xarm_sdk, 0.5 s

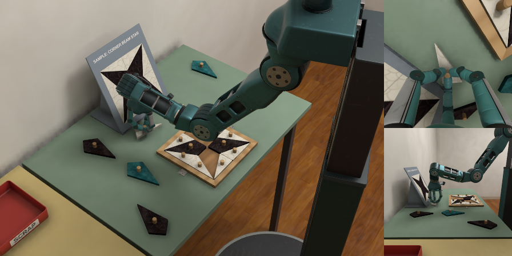R 533 -128 25, 0 0 -100, 7 100 0, 7, tips 0 -13 151, 10 6 150, -9 5 150. Base. Camera -24 1076 1290, 22 -68 -69, -95 -30 0
arm.set_servo_cartesian([532.7, -128.0, 24.9, -179.9, -0.2, 175.9])
arm.set_gripper_position(39)
arm.move_thumb(0.0, -13.0, 151.0)
arm.move_index(9.6, 5.5, 150.4)
arm.move_middle(-9.5, 5.5, 150.1)
base.move(0.0, 0.0, 0.0)

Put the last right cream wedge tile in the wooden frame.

arm.set_servo_cartesian([532.7, -128.0, 61.6, -179.9, -0.1, 175.9])
arm.set_gripper_position(0)
arm.move_thumb(0.0, 3.3, 141.7)
arm.move_index(-10.9, -6.2, 136.0)
arm.move_middle(10.0, -5.8, 136.1)
base.move(-0.1, 0.0, 0.0)
